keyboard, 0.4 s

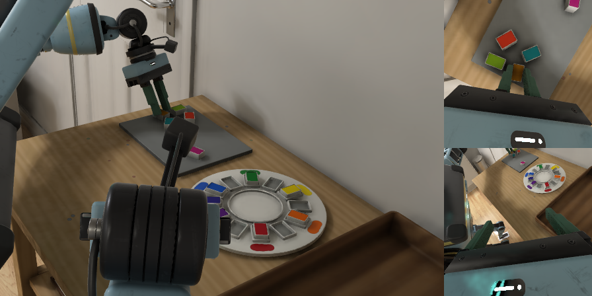R -47 386 490, -7 60 80, 100 2 7, 110. L -110 618 1245, 37 89 -26, -59 0 -81, 23. Base. Camera 1474, 3 50 86, 100 -6 0

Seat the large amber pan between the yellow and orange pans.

L> d23 r24 s26 q3 x5
